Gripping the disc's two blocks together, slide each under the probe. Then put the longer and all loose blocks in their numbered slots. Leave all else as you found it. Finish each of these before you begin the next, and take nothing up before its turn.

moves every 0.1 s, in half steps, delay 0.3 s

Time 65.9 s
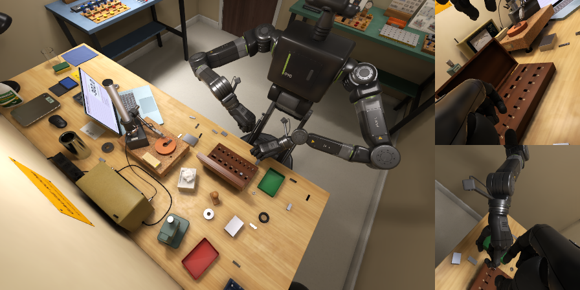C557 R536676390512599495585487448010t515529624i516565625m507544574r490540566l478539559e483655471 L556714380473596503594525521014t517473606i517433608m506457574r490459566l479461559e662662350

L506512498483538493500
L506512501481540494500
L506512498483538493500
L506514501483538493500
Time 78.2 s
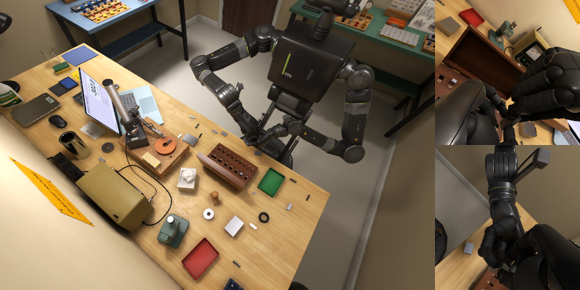C557 R538684391500600501591500458000t515538624i516558625m507544570r490540562l479539556e485656465 L537690393412521543536470588004t517468606i518441608m506456566r490458559l479459553e661695377

Rm500500497r500501498l500501498 L503498500498502497500t500506501i499493500m500500503r500500502l500500502
L503498500498502497500t500504500m500500506r500500503
Rm500500497r499501498 Lm500500506r500499503
L500498500m500500504r500500502l500500502
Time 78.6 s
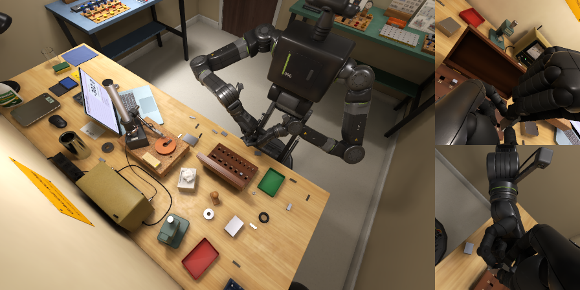C557 R538684391500600501591500458000t515538624i516557625m507544567r491540559l479539554e485656465 L537690393413523544536469588008t517470607i518438608m506456566r490458559l479459553e660695375

R500500500500504500500m500501498r500501499l500501499 L508496497499500498500m500500502r500500502
R498502497500510500500 L522492489m500500502r500500502l500500502e520482483
R493508493501518502500 L535488484498500494500t499504500i499495499r500500502
R488514487502528503500r499501499 L540488483494502485500l500500501
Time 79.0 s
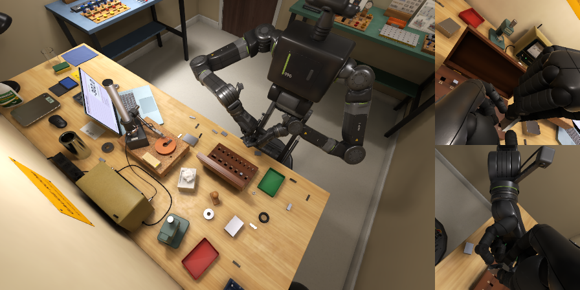C557 R538684391500600501591500458000t515538624i516557625m507544563r490541557l479540552e485656465 L537690393414525544537470588016t517475607i517432608m506457572r490458562l478459556e660694374

R483520483505536504500 L537490486488502474500r500501501
R482520481505540504500 L527492490484502467500t500501500i500499500l501501501
R479522481505542504500 L521494495481502464500r500501501
R480522482502542503500 L518496497482504461500r500501501
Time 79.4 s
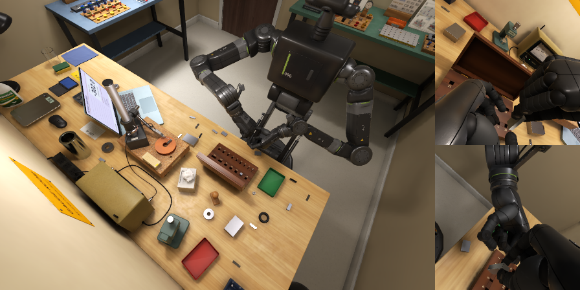C557 R536685389499600502585501448000t515538624i516557625m507545562r490542556l478541551e484656467 L542689390415530544535470589021t516478607i517428608m506457574r490458564l478459558e664689370

R480522482502542503500 L516498498481504460500l500501501e445466461
R482522481502540503500 L516498498481504460500e440466465
R482522481504540505500 L514498499479502461500e436468470
R483522483504540505500 L514500499481502460500
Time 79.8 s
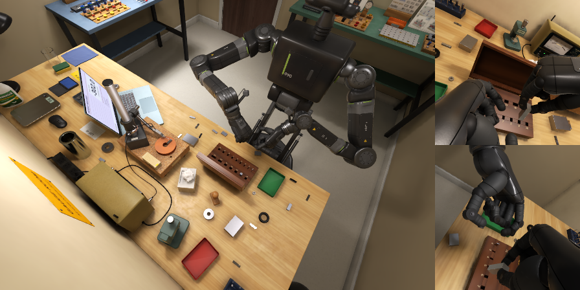C557 R532690386498600506568505427000t515538624i516557625m507545562r490542556l478541551e484657468 L547689388425553540530473591022t516479607i517427607m506457574r490459565l479460559e659683363

R483522483504542505500 L517502500480506462500
R483524483504542505500 L519504499480514465500
R483524483504542505500 L520506498478522474500
R484522482505540504500 L522508496480532482500
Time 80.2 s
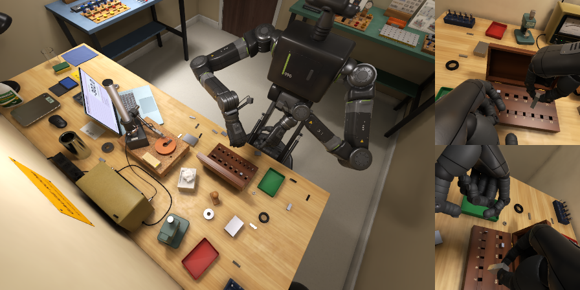C557 R528695382498600509545509411000t515538624i516557625m507545562r490542556l478541551e485658468 L551690387443576532525478594022t516479607i517427607m506457574r490460566l478461559e647677357

R484524482505540504500 L523510498483538490500
R485524483504542505500e508506484 L523508498486540495500
R484526485504542505500 L522508499490542500500
R484524485502540503500 L522508499491542504500
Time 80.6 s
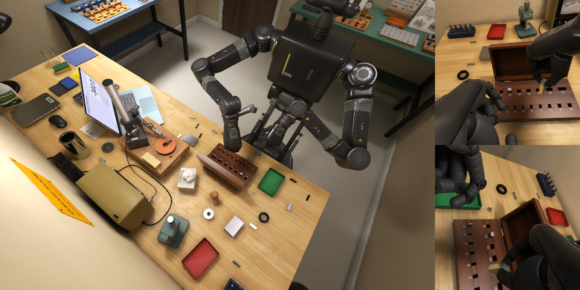C557 R524700378499599512518513402000t515538624i516557625m507545562r490542556l478541551e486660466 L555692386463589527534486593022t516479607i517427607m506457574r490460566l478461559e643672354

R484526485502540503500 L520508498492542506500
R485526486504540505500 L519508499492542506500e563472494
R486528488505542504500 L519508499492542506500e558470495
R487530489505542504500 L519508499492542506500e555470497
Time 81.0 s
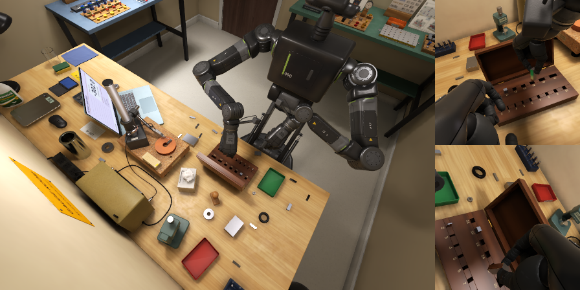C557 R521705375500599516490516402000t515538624i516557625m507545562r490542556l478541551e489662462 L560694386472592529559493581022t516479607i517427607m506457574r490460566l478461559e654668352

R489530491504542505500 L519508499493542507500e552472500
R490530493504540505500 L517508500495542506500
R494526495502534503500 L517510500495542506500
R496518498502524503500 L517508500493542507500
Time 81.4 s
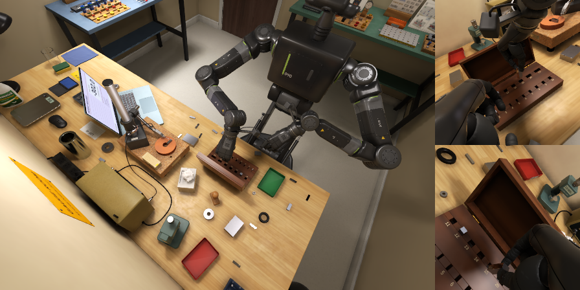C557 R518711372503598518463518409000t515538624i516557625m507545562r490542556l478541551e492665458 L563696385477592531579499561022t516479607i517427607m506457574r490460566l478461559e665663351

R497510500501514502500 L517508500492542506500
L517508500492542506500
R500500503500502500500 L517508500492542506500
L517510500492542506500
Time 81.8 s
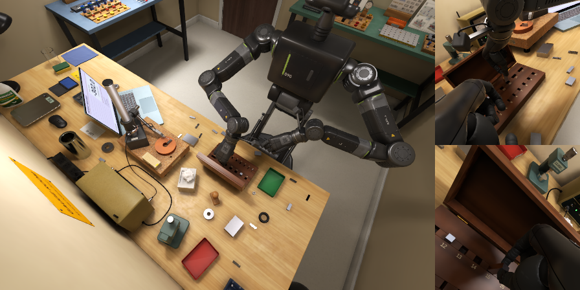C557 R516717371505598519443519420000t515538624i516557625m507545562r490542556l478541551e496669454 L567698385482593533593505536022t516479607i517427607m506457574r490460566l478461559e673658350

L517508503492542506500
L517508500492542506500
L517508500493544507500
L517510503494544505500
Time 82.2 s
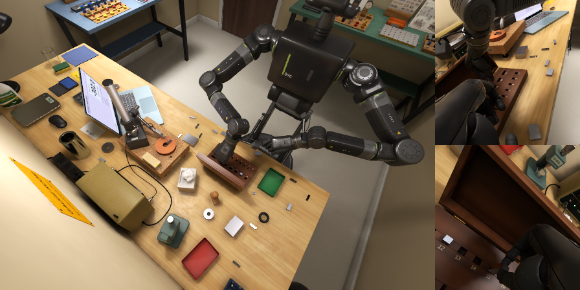C557 R516717371505598520440519422000t515538624i516557625m507545562r490542556l478541551e496669454 L571701384488594532599510508022t516479607i517427607m506457574r490460566l478461559e676653350

L517510503492544506500
L517510503492544506500
L518510502492544506500
L517510503492542506500
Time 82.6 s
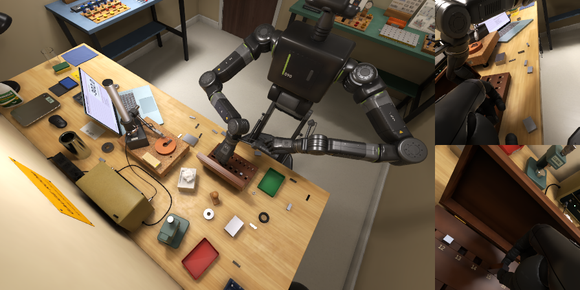C557 R516717371505598520440519422000t515538624i516557625m507545562r490542556l478541551e496669454 L574703384493595530597514480022t516479607i517427607m506457574r490460566l478461559e676651350

L517508503492542506500
L517510503492542506500e482504496
L517510503492542506500e479502495
L517510503492544506500
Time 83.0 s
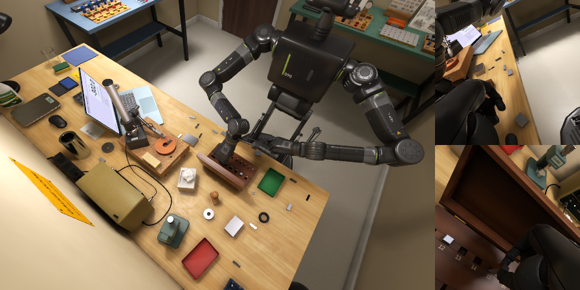C557 R516717371505598520440519422000t515538624i516557625m507545562r490542556l478541551e496669454 L578705384497596527586516452022t516479607i517427607m506457574r490460566l478461559e674653349

L517510503494544505500
L517510503494542505500
Rt503510496r500501500 L517510503492542506500
L518510502492542506500
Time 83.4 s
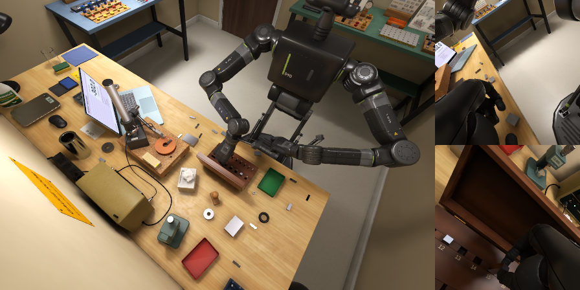C557 R516717371505598520440519422000t515538624i516557625m507545562r490542556l478541551e496669454 L581707384500598522568516429022t516479607i517427607m506457574r490460566l478461559e671654349

R501496502 L518510502492542506500
L517510503492542506500
L514508502494534505500
Rt501510497
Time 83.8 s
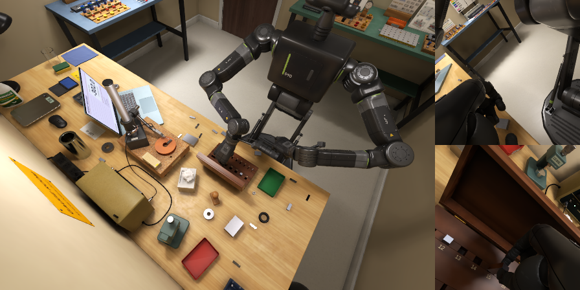C557 R516717371505598520440519422000t516538624i516557625m507545562r490543556l478541551e496669454 L584709384502598518547515413022t516479607i517427607m506457574r490460566l478461559e667656348

L502498503499506498500
hold
hold
L507504500497516502500e492494496
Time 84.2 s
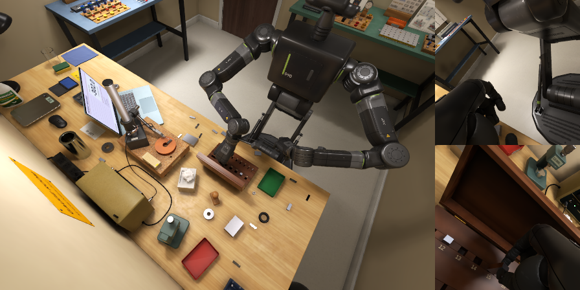C557 R516717371505598520440519422000t517538624i516557625m507545562r490543556l478541551e496669454 L587712383502599513524512404022t516479607i517427607m506457574r490460566l478461559e664656348

L514508502494532505500
L517510503492540506500
L517508503494538505500
L513506501495530504500
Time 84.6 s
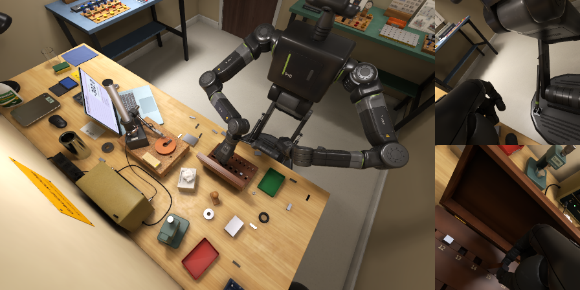C557 R516717371505598520440519422000t516538624i516557625m507545562r490543556l478541551e496669454 L587712383502599512520511403022t516479607i517427607m506457574r490460566l478461559e663656347

Rt500510497 L508504501497522502500
L504502502497512502500
hold
hold
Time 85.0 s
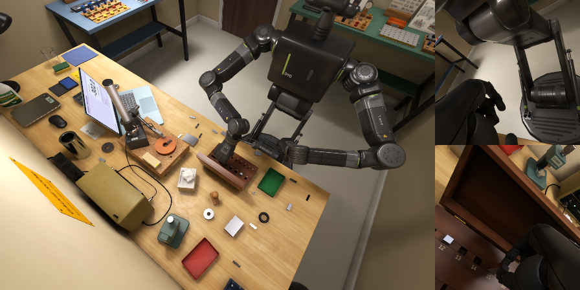C557 R516717371505598520440519422000t516538624i516558625m507545562r490543556l478541551e496669454 L591714383501600507495508400022t516479607i517427607m506457574r490460566l478461559e660656347

R500500503497496500500
R499502506494494499500
R497504507492492499500
R499502506490492500500
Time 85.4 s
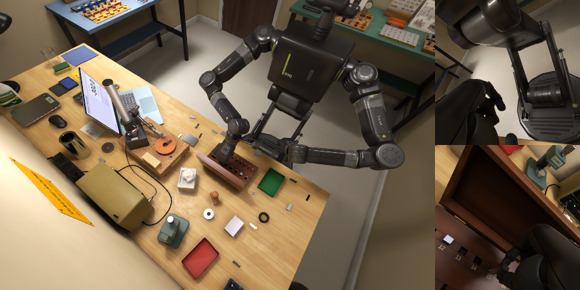C557 R516717371505598520440519422000t516538624i516558625m507545562r490543556l478541551e496669454 L591714383501600506489506401022t516479607i517427607m506457574r490460566l478461559e659656347

R500500503
hold
R497500502
R497502502
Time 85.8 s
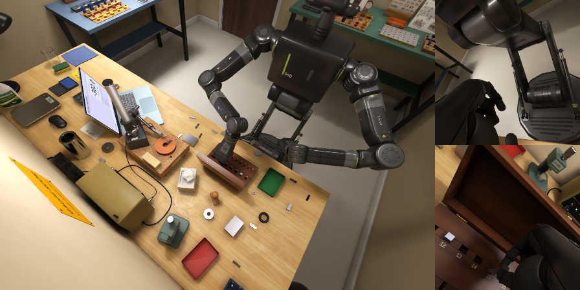C557 R516718371505599516444516419000t516538624i516558625m507545562r490543556l478541551e495670457 L591714383501600506489506401022t516479607i517427607m506457574r490460566l478461559e659656347

R494502502
R494502502
R494502502
R497502502501500502500
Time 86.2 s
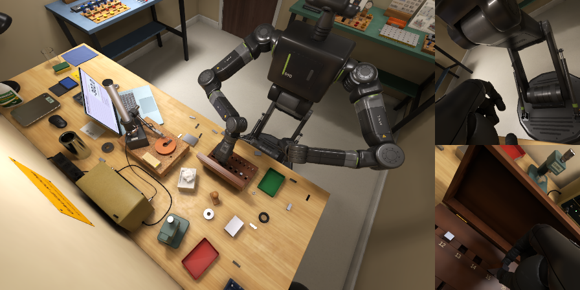C557 R515719371505599514445514418000t516538624i516558625m507545562r490543556l478541551e495670458 L591714383501600506489506401022t516479607i517427607m506457574r490460566l478461559e659656347

R501500502503498510500
R507498500504496519500
R510498500504496526500
R512500499504496529500
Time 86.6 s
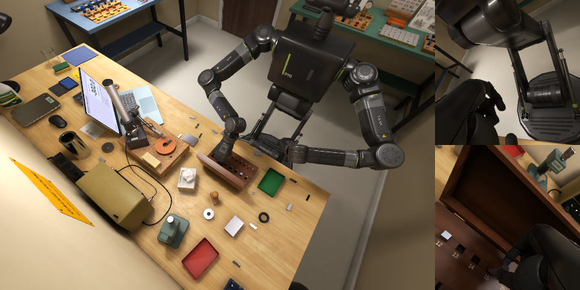C557 R514720371505599514445515418000t516538624i516558625m507545562r490543556l478541551e495670458 L591714383501600506489506401022t516479607i517427607m506457574r490460566l478461559e659656347

R511502502503498528500
R511502502500498527500
R510504503499498523500e510498480
R508504504498498518500
